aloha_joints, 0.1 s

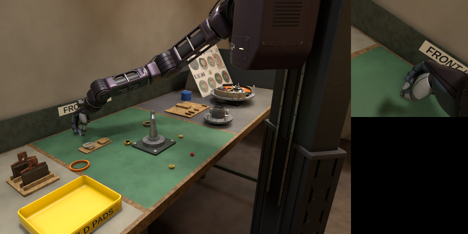R joints 44 29 -52 58 16 -56 82, 628 -260 17, 15 15 -98, 71 -70 0, 23, tips 13 22 105, 20 57 105, 5 57 105, -8 34 56, -18 33 50. Torso joints 788. Base. Camera 382 652 412, -13 -92 -36, -99 14 0
[0.771, 0.498, -0.907, 1.010, 0.282, -0.979, 1.437, 0.28, 0.013, 0.022, 0.105, 0.020, 0.057, 0.105, 0.005, 0.057, 0.105, -0.008, 0.034, 0.056, -0.018, 0.033, 0.050, 0.788, 0.000, 0.000, 0.000]

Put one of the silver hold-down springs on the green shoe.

[0.781, 0.506, -0.940, 1.009, 0.296, -0.971, 1.457, 0.15, 0.013, 0.029, 0.104, 0.020, 0.053, 0.105, 0.005, 0.052, 0.105, -0.008, 0.034, 0.056, -0.018, 0.033, 0.050, 0.789, 0.000, 0.000, 0.000]
